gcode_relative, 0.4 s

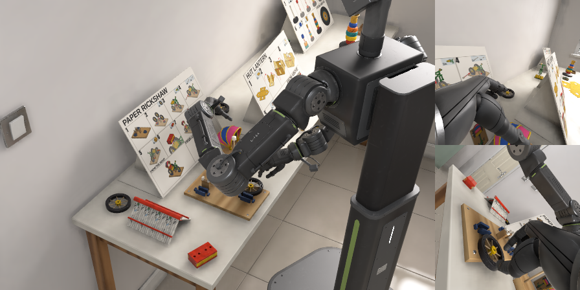R 210 223 840, 32 36 -88, 21 88 43, 10, tips 12 23 104, 13 56 105, 5 37 62, -9 33 56, -18 33 49. L 451 226 971, -3 -77 -63, -99 13 -11, 81, tips 13 10 103, 18 -89 104, 3 -90 105, -11 -90 102, -24 -88 86. Base. Camera -810 1108 1984, 66 -45 -60, -56 -83 0

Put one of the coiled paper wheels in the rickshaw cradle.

T1 G91 G1 X12.6 Y3.0 Z6.3 A-9.7 B-2.6 C12.5 S10.1
